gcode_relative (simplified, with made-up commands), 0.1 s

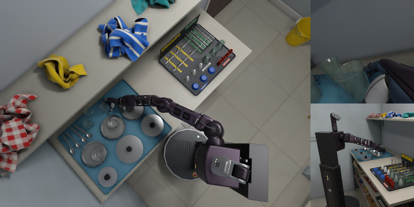R 735 -256 39, 57 65 -50, 76 -65 0, 63, tips 13 1 104, 20 77 105, 5 77 105, -8 34 55, -19 34 49. Base. Camera 362 -63 1290, 3 -21 -98, -99 -14 0

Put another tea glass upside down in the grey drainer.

G91 G1 X0.0 Y0.0 Z0.0 A0.0 B0.0 C0.0 S52.2
M100 (thumb) 0.0 3.5 0.0
M100 (index) 0.0 -2.4 0.0
M100 (middle) 0.0 -2.4 0.0
